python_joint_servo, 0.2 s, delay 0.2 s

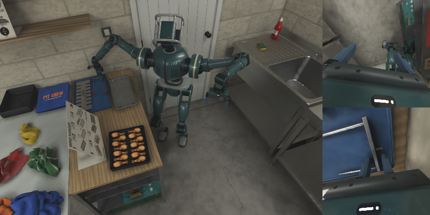R joints 50 117 -108 72 -51 49 -9, 29 -740 839, -4 -3 -100, -80 -60 5, 30. L joints -1 111 15 110 115 -95 24, 351 411 1099, 0 0 -100, 0 -100 0, 110. Torso joints 380. Base. Camera 1244 399 1998, -63 -26 -73, -33 94 -6
right.servo_j([0.869, 2.049, -1.879, 1.263, -0.885, 0.853, -0.157])
right.gripper.move(0.030)
left.servo_j([-0.021, 1.944, 0.267, 1.917, 2.005, -1.659, 0.421])
left.gripper.move(0.110)
torso.move(0.380)
base.move(0.000, 0.000, 0.000)

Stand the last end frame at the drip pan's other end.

right.gripper.move(0.000)
